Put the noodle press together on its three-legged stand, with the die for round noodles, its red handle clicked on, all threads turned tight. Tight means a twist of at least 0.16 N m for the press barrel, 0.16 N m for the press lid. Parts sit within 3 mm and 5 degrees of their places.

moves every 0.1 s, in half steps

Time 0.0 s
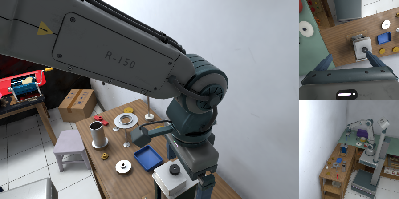C536 R516599313500600500463500593110e441501286

R500500500500500500464
R499502511500498500500
R496508528500492500500
R495516556500484500500
R491524584500478500500
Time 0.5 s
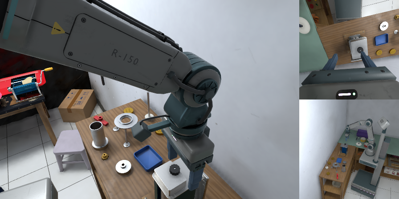C536 R515602321500600500456500590074e443501288

R490532603500474500500
R490536611500472500500
R489540612500472500500
R489542612500472500500
R487546613500472500500
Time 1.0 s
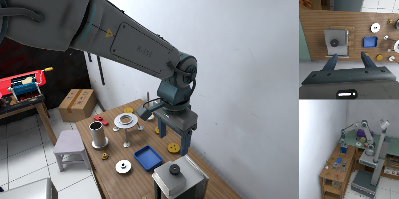C536 R513612350500600499436501577074e454507299

R487550609500474500500
R488554607502476501500
R489556605503480499500
R491560604501482498500
R490564603501484498500
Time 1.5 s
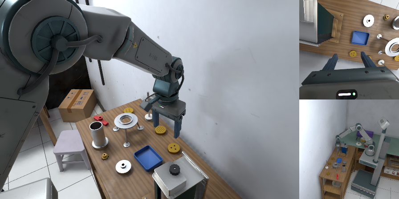C536 R510626377500600499422501563074e465519315

R491568602500484500500
R493568598502486501500
R495570597502488501500
R494572596503490499500
R492574595501490498500
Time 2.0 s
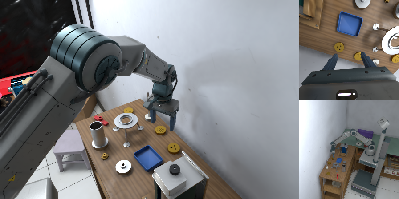C536 R509645403500600500416500554074e471538335

R494574592501490498500
R496570580500490500500
R497562564502492501500
R498548546
R497536530501498498500
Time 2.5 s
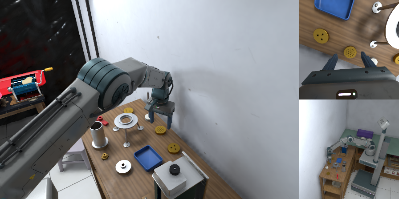C536 R508661420499600500413499548074e472560349

R500526516501498498500
R501518507
hold
R500502500
R500500500
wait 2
